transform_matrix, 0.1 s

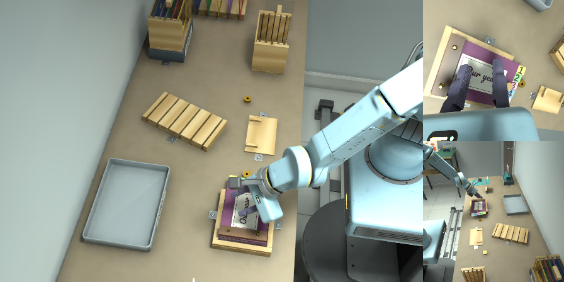R 472 268 911, 63 -2 -77, 49 -76 42, 33. Camera 474 866 1859, 7 -62 -78, -99 -14 3
matrix: 0.599 0.489 0.634 0.472 0.646 -0.763 -0.023 0.268 0.473 0.424 -0.773 0.911; gripper: 0.033

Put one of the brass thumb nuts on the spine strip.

matrix: 0.488 0.574 0.658 0.471 0.777 -0.629 -0.028 0.257 0.398 0.524 -0.753 0.914
